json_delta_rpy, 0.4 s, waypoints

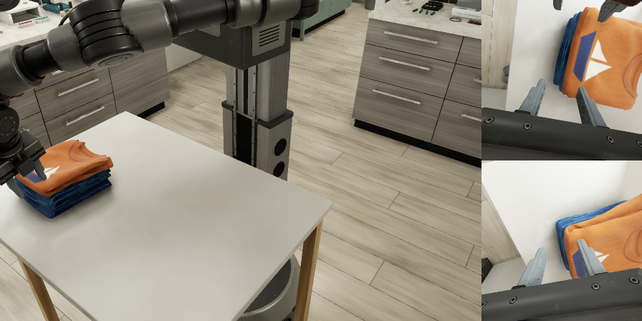R 592 -179 110, -22 4 -98, -97 -13 21, 51. L 578 -61 111, -18 -23 -96, -97 -12 21, 50. Base. Camera 775 799 702, -58 -57 -58, -70 72 0

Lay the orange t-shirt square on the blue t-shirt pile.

{"right": {"position": {"x": -24.5, "y": -3.0, "z": 61.3}, "rotation": {"roll": 1.4, "pitch": -10.7, "yaw": -0.1}, "grip": 0.63}, "left": {"position": {"x": -24.8, "y": -3.5, "z": 61.1}, "rotation": {"roll": 1.3, "pitch": -10.6, "yaw": 0.0}, "grip": 0.63}}
